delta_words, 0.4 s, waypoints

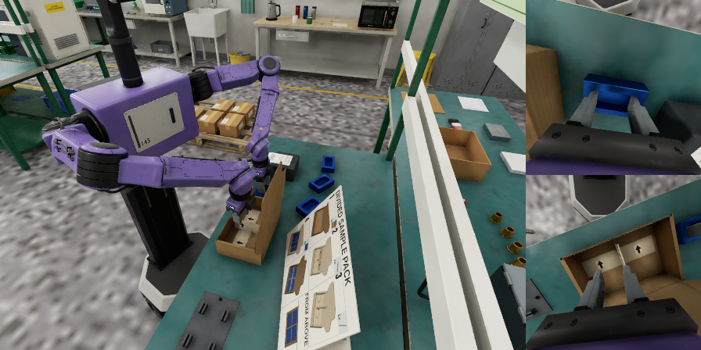R -78 695 635, -5 98 17, 48 -12 87, 35. L 3 788 881, 12 99 -3, 31 0 95, 54. Base. Camera 820, 0 63 77, 100 0 0

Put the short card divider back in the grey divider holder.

R right 12 down 19 away 30 tipnear 9 ccw 10 tipright 4 L up 1 near 1 tipaway 0 close 16 B500500500
